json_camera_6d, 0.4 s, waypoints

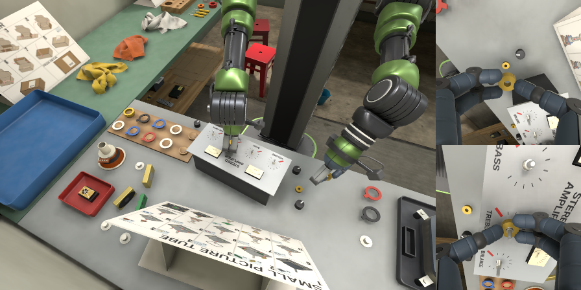R 46 -5 723, 2 58 81, -23 79 -56, 11, tips 0 -14 128, 12 13 130, -12 15 131. L 278 82 590, 4 58 81, -84 46 -29, 13, tips 0 15 130, 12 -15 130, -12 -14 130. Base. Camera 703, -4 -58 -81
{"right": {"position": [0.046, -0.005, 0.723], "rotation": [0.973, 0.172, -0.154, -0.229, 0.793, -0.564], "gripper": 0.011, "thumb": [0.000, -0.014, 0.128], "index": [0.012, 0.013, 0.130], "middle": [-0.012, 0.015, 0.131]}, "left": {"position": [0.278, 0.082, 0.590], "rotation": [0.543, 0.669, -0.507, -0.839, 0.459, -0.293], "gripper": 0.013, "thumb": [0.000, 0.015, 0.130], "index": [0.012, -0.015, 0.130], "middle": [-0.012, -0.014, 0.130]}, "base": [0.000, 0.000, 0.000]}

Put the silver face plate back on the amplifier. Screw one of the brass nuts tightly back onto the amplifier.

{"right": {"position": [0.047, -0.004, 0.721], "rotation": [0.295, 0.767, -0.569, -0.955, 0.262, -0.142], "gripper": 0.000, "thumb": [0.000, -0.007, 0.125], "index": [0.012, 0.007, 0.127], "middle": [-0.012, 0.006, 0.126]}, "left": {"position": [0.278, 0.081, 0.591], "rotation": [0.543, 0.669, -0.508, -0.839, 0.459, -0.292], "gripper": 0.000, "thumb": [0.000, 0.009, 0.127], "index": [0.012, -0.007, 0.124], "middle": [-0.012, -0.010, 0.129]}, "base": [0.000, 0.000, -0.001]}
